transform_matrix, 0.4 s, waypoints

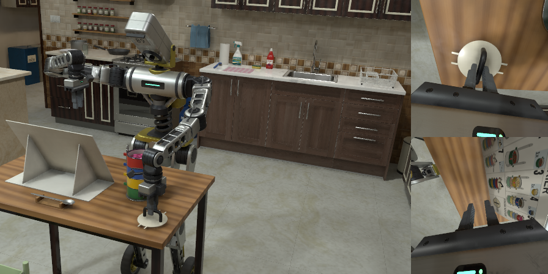R 340 -250 316, -1 0 -100, 100 -1 -1, 24. L 603 241 44, -1 1 -100, -99 16 1, 14. Base. Camera 1790 800 786, -90 -28 -32, -32 95 6
right matrix: 0.010 1.000 -0.013 0.340 1.000 -0.010 0.002 -0.250 0.002 -0.013 -1.000 0.316; gripper: 0.024
left matrix: -0.161 -0.987 -0.006 0.603 -0.987 0.161 0.005 0.241 -0.004 0.006 -1.000 0.044; gripper: 0.014
base: 0.000 0.000 0.000

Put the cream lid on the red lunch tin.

left matrix: -0.152 -0.988 -0.006 0.603 -0.988 0.152 0.006 0.240 -0.005 0.006 -1.000 0.054; gripper: 0.000
